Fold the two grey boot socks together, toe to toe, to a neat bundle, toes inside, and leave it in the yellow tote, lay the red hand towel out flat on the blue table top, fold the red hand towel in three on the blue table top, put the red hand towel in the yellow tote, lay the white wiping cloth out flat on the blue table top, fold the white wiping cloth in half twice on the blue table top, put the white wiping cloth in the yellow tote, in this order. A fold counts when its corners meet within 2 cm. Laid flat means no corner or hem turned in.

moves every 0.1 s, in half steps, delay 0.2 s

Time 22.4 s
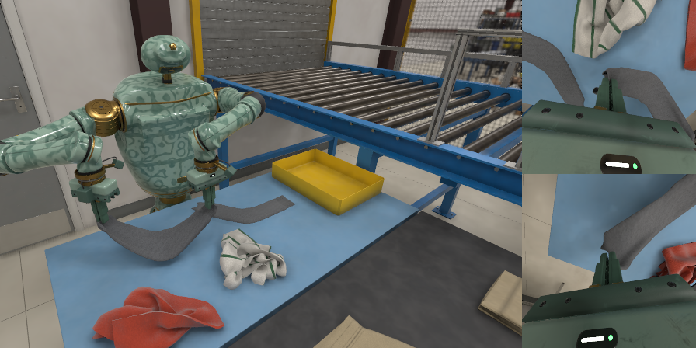C528 R397629419500600500597501478002e328591429 L469629439501600499429500430003e499566505

R610498581500506497500e626494468 L613500567501506499500
R609498582500506497500e630490481 L613500567501506499500
R609500582501506499500e635496495 L613500567503506500500
R606506585501506499500e631498506 L612504568501506501500
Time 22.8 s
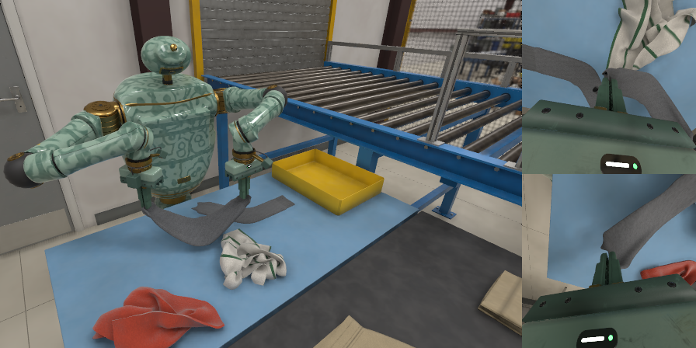C528 R422628437499600500596501473002e355592420 L495628453500600500425500433003e518563521

R593520588 L601520573500506500500
R576536591500504497500e604520527 L585536580
R546558594e578534531 L559558587501502499500
R519576594e554550532 L535576590501502499500
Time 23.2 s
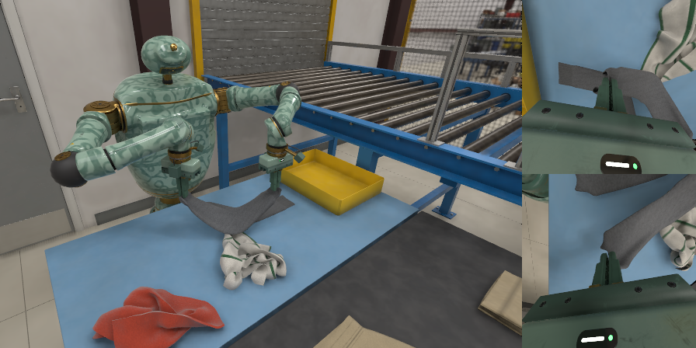C528 R445630455499600500595501470002e384591421 L519630468500600500422500437003e530564539

R497584588e536550527 L515584584
R484582574e523536519 L503580574
R484564553e514526515 L498560554
R487540536 L497538535
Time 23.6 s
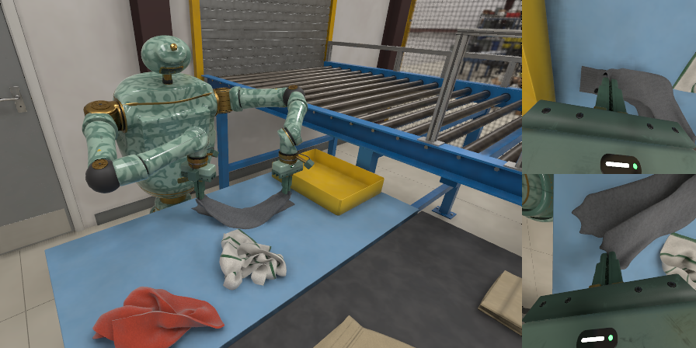C528 R451646475499600499595500468002e399600427 L529646487501600500422500438003e537571556

R492520518 L498518518
hold
R499500501
hold
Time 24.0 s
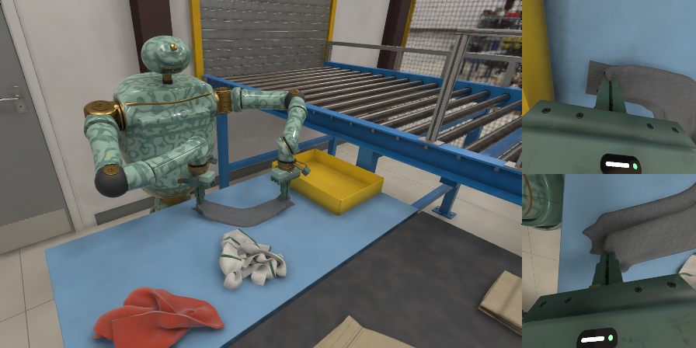C528 R449656484500600500595500468002e401604430 L528655496501600500422501438003e538576563

hold
R499500501500502500500
R495504507 L500506508
R492512518e508496503 L499516520
R490518528e514498506 L500524530
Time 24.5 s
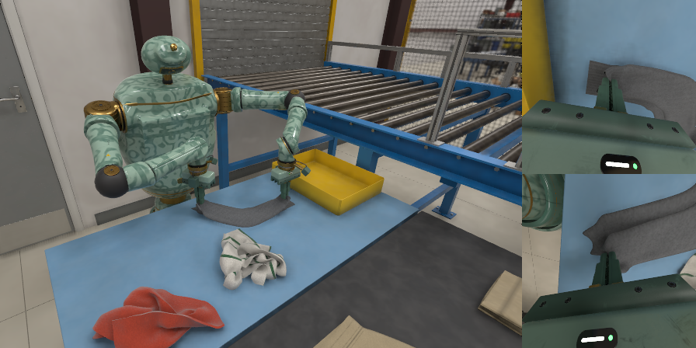C528 R449656484500600500594500467002e401604430 L528655496501600500422501438003e538576563

R492518529e514504509 L502526531499502501500
R489514524501500499520e508504506 L503518527499502501520
R484504515 L509506519
R480498508500500500522 L512498513500500500531
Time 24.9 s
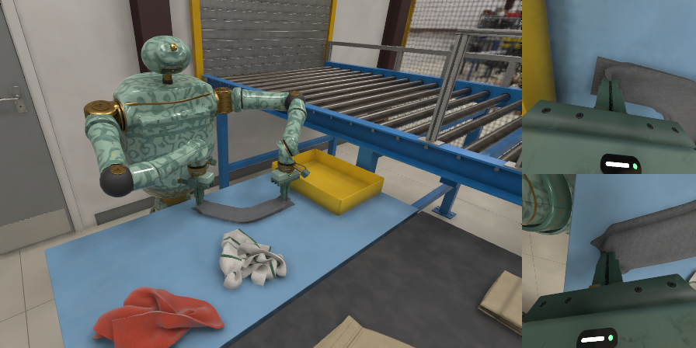C528 R447660490500600500595500467003e403605432 L529660502500600500421500438003e539578568

R483498505 L512496510
R490498504 L508498509
hold
hold
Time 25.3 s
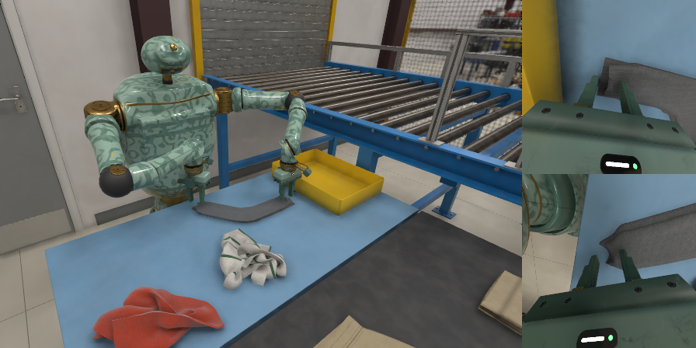C528 R443660491500600500594500467038e403605431 L531661505500600499421500439038e539578571

R499500501
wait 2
R507496496500500497505 L497496497500498503503
R516494494499498493510 L495494494497498506505
R519492494499498493500 L493492495495500507500
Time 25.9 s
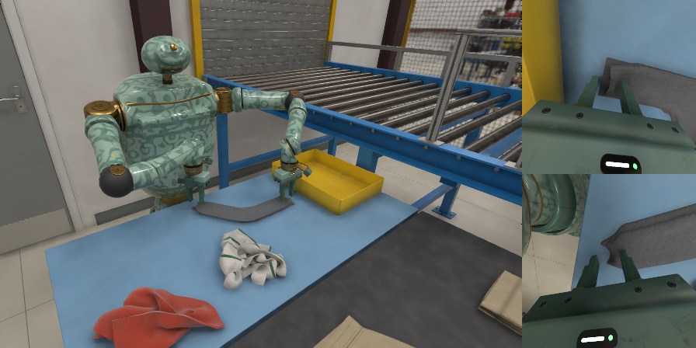C528 R443660491500600500594500467038e403605431 L532661505500600500421500439038e539578572

R517492495497500494500e506486497 L492492497495500507500
R510496496499500496500e504486499
hold
hold
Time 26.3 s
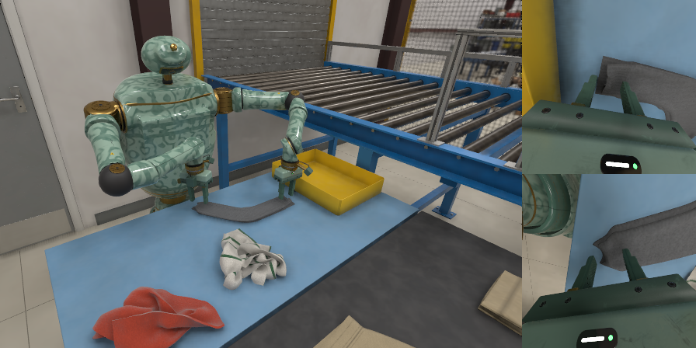C528 R447659490505600499595495468048e404603431 L530659504495600497422494438043e539579573

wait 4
R499498501
hold
hold
hold
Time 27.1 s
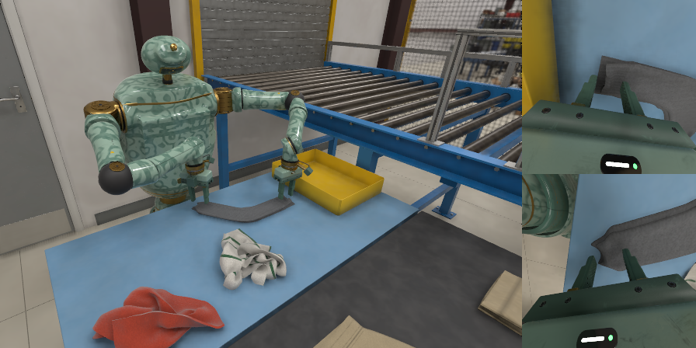C528 R447658490505600499595494468048e404602431 L530659504495600497422494438043e539579573

R501510501 L501510501
R504528507497500500500 L506528503497500500500
R504536507 L506536503
R504532504 L503532503
R500522500 L499522501
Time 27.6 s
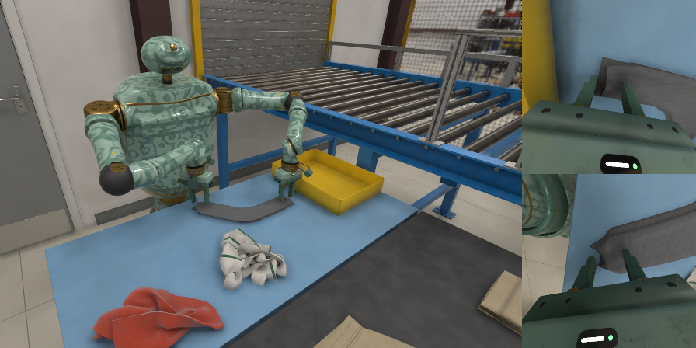C528 R448661490505600498595494468048e404604432 L531662504495600496422493438043e539580573

R499516499 L499518501
R500512500 L499514501
R500510500 L499510501
R501508499499500499485 L497508500501500501485
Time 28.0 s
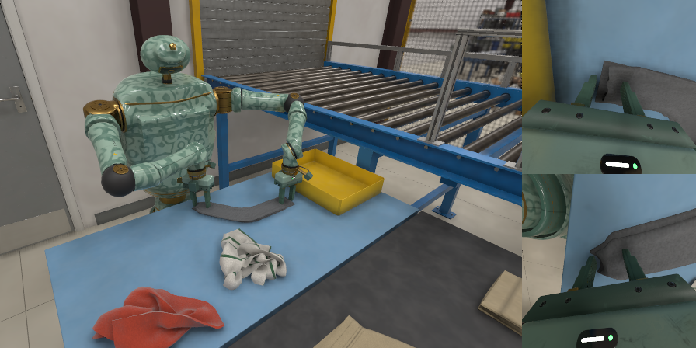C528 R448664491506600498595494468047e404605433 L531665504495600495422493438043e539582573

R506506497 L494508497500500503500
R510504496499500496469 L490506495497500503471
R512504495497500494500 L492506497496500504500
R510504496497500494492 L492506497497500506485
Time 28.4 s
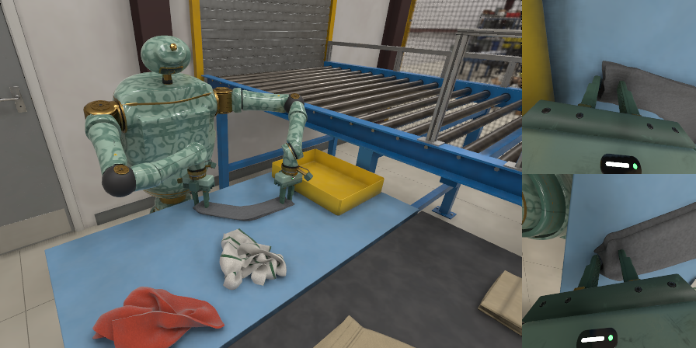C528 R449664491506600498595494468032e405605433 L530665504494600495422492438029e539582573

R510504496500502497492 L493506495
R507506496500502500500 L494508497
hold
hold
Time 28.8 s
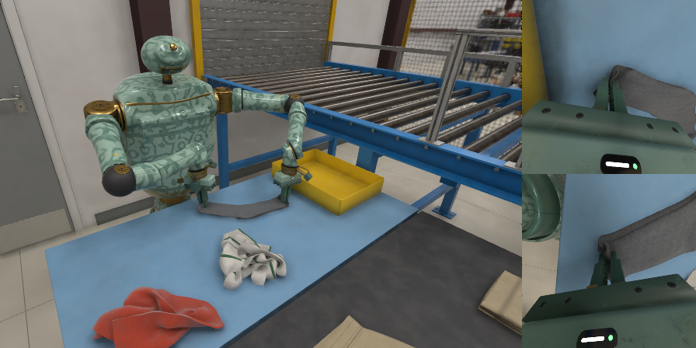C528 R451664490510599497594490468007e405605433 L529665502491599492422488438005e539582573

hold
R528472495503490500500e516464496
R560442491506480497500e526440495
R580422489506476495500e527438500
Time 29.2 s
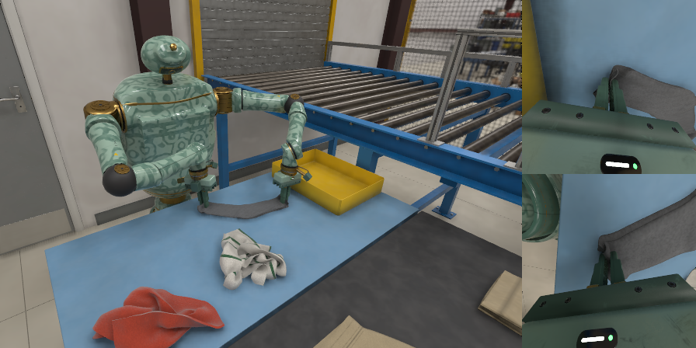C528 R452664490510599497594490469006e405605433 L529665502491599492422488438005e539582573

R590416488507472493500e527448505
R604442488510464490500e528472515
R611480487512460489500
R602524487510464488500
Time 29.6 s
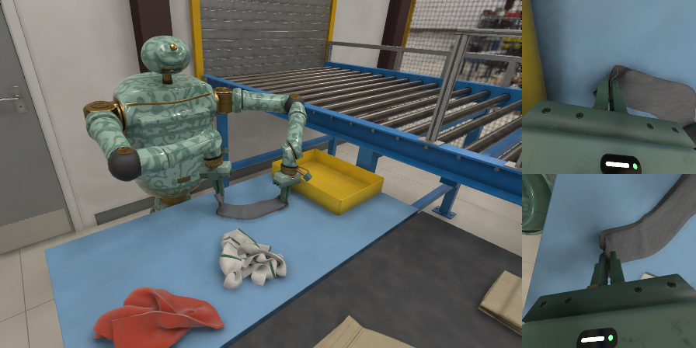C528 R471647487514599505598487488006e411592433 L529665502491599492422488438005e539582573

R587556491508472488500
R565560494503484492500
R547548495
R534536496
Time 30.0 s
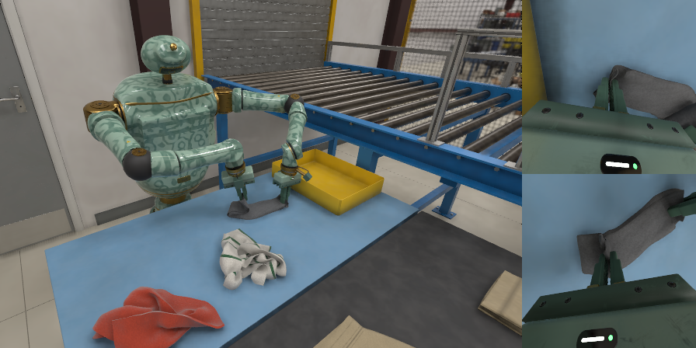C528 R492654485519597516597480511006e418595439 L529665502491599493422488438005e539582573

R527528497501500499525
R524516500
R524504502499500499540
R523500504499500499520
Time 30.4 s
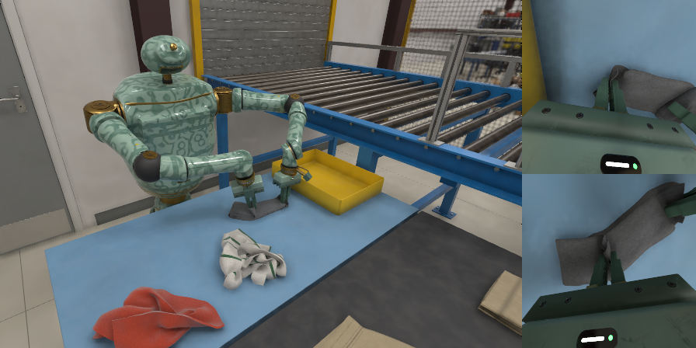C528 R499661484519597517597479512023e423600445 L529665502491599492422488438005e539582573

R518500502
R513500502
hold
R500500500
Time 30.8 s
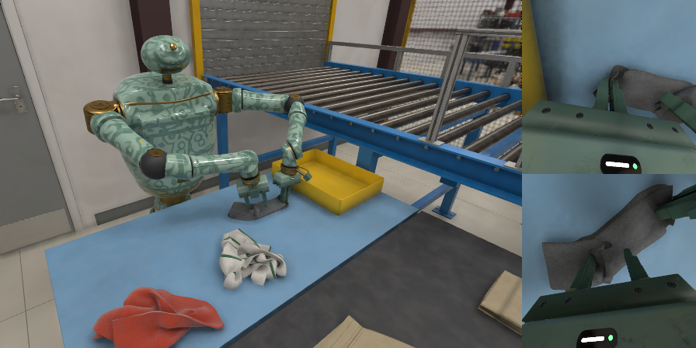C528 R504660485519597517597478513052e426599449 L529665502491599492422488438005e539582573

hold
hold
R500462494499504501500 L497506500
R499424484497512500500 L492500497501502499500
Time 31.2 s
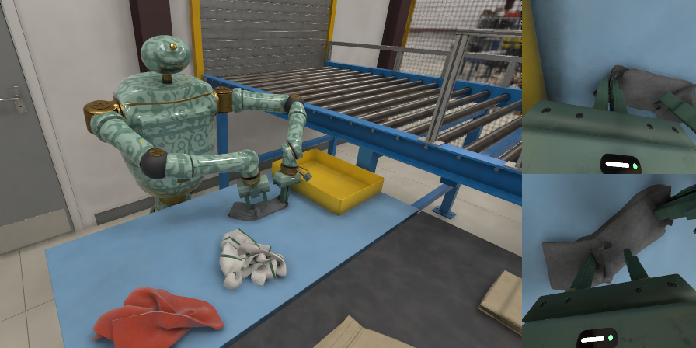C528 R504660485520597517597478512052e426599449 L529665502491599492422488438005e539582573

R492424453496538498500e483460467 L476482489500508497500
R483440420494564500500e470470459 L461460482502514496500
R481452403494576497500e463476458 L456448478503516497500
R481458400493580493500 L456446478503516497500
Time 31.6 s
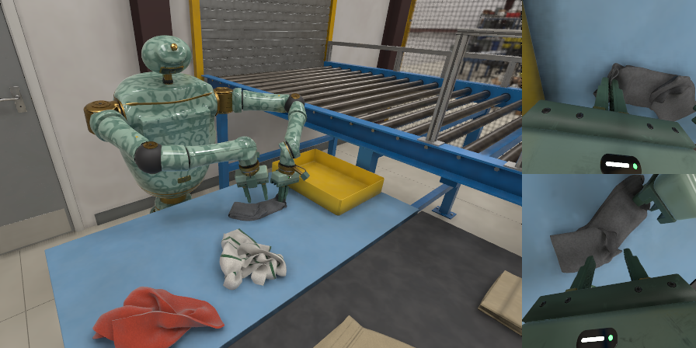C528 R503647477523597510597478492052e425592445 L525662501492599493420490441005e539581572

R483462402495580488500 L454448480502516496500
R481462400496580484500 L454448480502516496500
R480464396495578480500 L456452478503516497500
R481470395497576476497e459486470 L458458479503516497500
